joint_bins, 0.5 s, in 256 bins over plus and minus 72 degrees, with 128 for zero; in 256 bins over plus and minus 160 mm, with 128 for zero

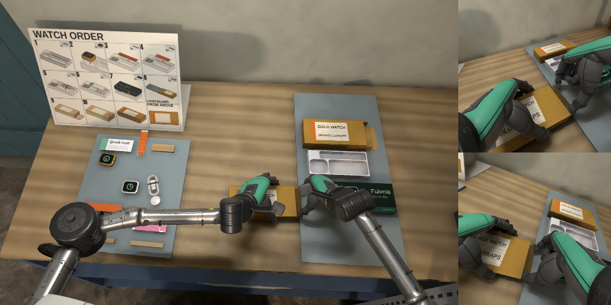R joints 79 85 -70 112 86 -56 41, 506 -318 40, -14 35 -93, 98 -9 -18, 35, tips 17 12 125, 13 80 125, 6 44 71, -10 40 63, -21 39 57. L joints 90 0 -89 87 39 -63 102, 508 -243 28, -2 -48 -88, -100 5 -1, 85, tips 16 6 124, 20 -94 125, 3 -93 125, -13 -92 122, -29 -98 106. Torso joints 171. Base. Camera 186 -154 907, 47 4 -88, 6 -100 -2

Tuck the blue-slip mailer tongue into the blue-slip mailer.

130 123 130 121 132 115 132 64 129 127 128 128 128 128 128 128 126 128 129 126 128 129 126 128 128 128 128 128 128 128 185 128 128 128 128 129 128 128 128 128 128 128 128 128 128 128 128 128 128 128
